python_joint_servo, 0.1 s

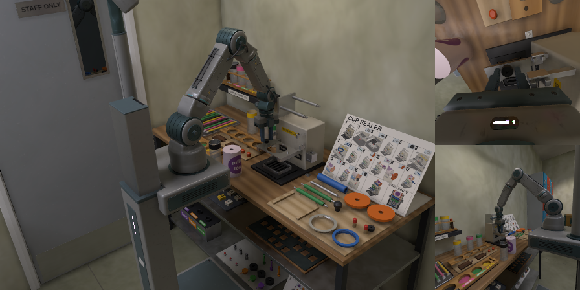R joints -7 38 3 111 -4 32 -69, 529 73 909, -1 -1 -100, 99 -14 -1, 33. Torso joints 588. Base. Camera -618 -1255 1785, 49 75 -46, 82 -57 -7
arm.servo_j([-0.118, 0.670, 0.051, 1.931, -0.076, 0.557, -1.203])
arm.gripper.move(0.033)
torso.move(0.588)
base.move(0.000, 0.000, 0.000)

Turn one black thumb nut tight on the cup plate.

arm.servo_j([-0.019, 0.676, 0.173, 1.935, -0.208, 0.560, -1.566])
